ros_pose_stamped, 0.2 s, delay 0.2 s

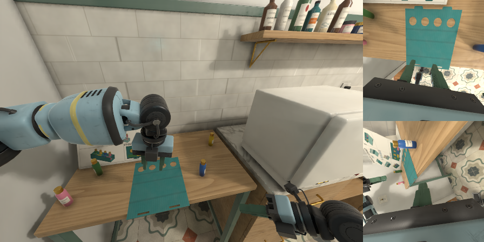R 408 -205 61, 40 77 -50, -4 -53 -85, 0. L 498 86 160, 9 14 -99, 2 -99 -14, 42. Base. Head -1 29. Camera 209 -3 486, 88 -2 -48, -3 -100 0
right_pose: {position: {x: 0.4075, y: -0.2050, z: 0.0613}, orientation: {x: -0.858, y: 0.118, z: -0.168, w: 0.472}}
right_gripper: {position: 0.0000}
left_pose: {position: {x: 0.4981, y: 0.0856, z: 0.1595}, orientation: {x: -0.997, y: -0.006, z: -0.043, w: 0.071}}
left_gripper: {position: 0.0419}
base: {forward: 0.0000, left: 0.0000, turn_left: 0.000}
head: {pan: -0.025, tilt: 0.498}

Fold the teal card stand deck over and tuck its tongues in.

right_pose: {position: {x: 0.4095, y: -0.0931, z: 0.0342}, orientation: {x: -0.835, y: 0.142, z: -0.135, w: 0.515}}
left_pose: {position: {x: 0.5839, y: 0.0971, z: 0.0896}, orientation: {x: -0.998, y: -0.055, z: -0.023, w: 0.031}}
base: {forward: 0.0002, left: 0.0000, turn_left: 0.000}
